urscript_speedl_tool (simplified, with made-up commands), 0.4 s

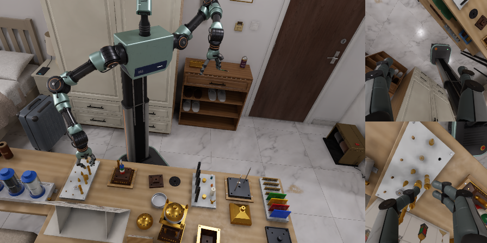R -475 1257 928, 0 100 0, 83 0 56, 24, tips 0 -21 146, 12 20 147, -12 20 147. L 251 796 1385, 0 100 0, -81 0 -59, 126, tips 0 75 145, 12 -74 147, -12 -74 147. Base. Camera 1377, 6 67 74, 100 -9 0

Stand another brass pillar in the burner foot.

right: speedl(in_tool([0.001, -0.001, 0.063, 0.01, -0.01, 0.00]), a=5)
right: rq_move(206)
right: set_thumb([0.000, 0.000, 0.000])
right: set_index([0.000, 0.000, 0.000])
right: set_middle([0.000, 0.000, 0.000])
left: speedl(in_tool([0.000, 0.000, 0.000, 0.00, 0.00, 0.00]), a=5)
left: rq_move(0)
left: set_thumb([0.000, 0.000, 0.000])
left: set_index([0.000, 0.000, 0.000])
left: set_middle([0.000, 0.000, 0.000])
set_base([0.000, 0.000, 0.000])
